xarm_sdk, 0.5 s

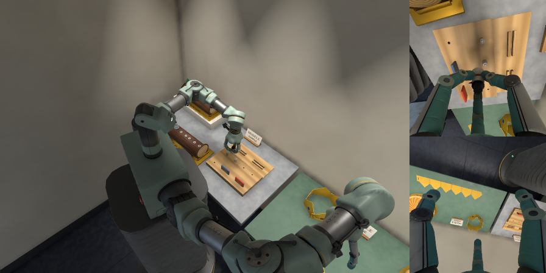R 387 -506 467, 0 0 -100, 0 100 0, 142, tips 0 -82 147, 71 41 147, -71 41 147. L 479 132 147, 0 0 -100, 82 58 0, 14, tips 0 15 146, 12 -7 146, -13 -7 146. Base. Camera -54 -579 1193, 30 61 -73, 89 -45 -1
right.set_servo_cartesian([386.9, -505.8, 467.2, 179.9, -0.1, 179.9])
right.set_gripper_position(850)
right.move_thumb(0.0, -81.8, 146.7)
right.move_index(70.7, 40.8, 146.7)
right.move_middle(-70.7, 40.8, 146.7)
left.set_servo_cartesian([478.8, 132.4, 147.1, -180.0, 0.2, 125.3])
left.set_gripper_position(82)
left.move_thumb(0.0, 15.1, 146.1)
left.move_index(12.4, -6.8, 146.1)
left.move_middle(-13.4, -7.3, 146.1)
base.move(0.0, 0.0, 0.0)

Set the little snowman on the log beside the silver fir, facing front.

right.set_servo_cartesian([387.0, -505.9, 467.3, 179.9, -0.1, 179.9])
left.set_servo_cartesian([392.9, 274.4, 176.7, -180.0, 0.1, 126.4])
left.set_gripper_position(3)
left.move_thumb(0.0, 7.3, 142.1)
left.move_index(1.4, -0.8, 140.1)
left.move_middle(-1.4, -1.3, 140.1)
